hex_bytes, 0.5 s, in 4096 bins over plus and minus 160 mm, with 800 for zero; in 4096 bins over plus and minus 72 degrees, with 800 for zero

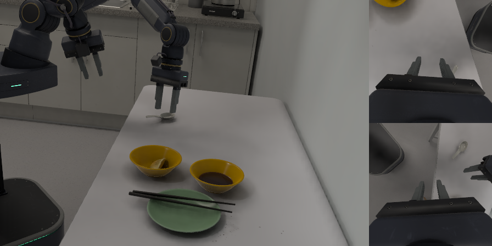R -241 361 1194, 24 94 24, 95 -27 12, 32. L -18 459 1216, -5 98 -19, -81 7 58, 48. Camera 1308, 4 38 92, 100 -9 0

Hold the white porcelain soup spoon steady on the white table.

8ECB23C106B59B3B4BB61CEE4BA85A8AB8C26D19DB
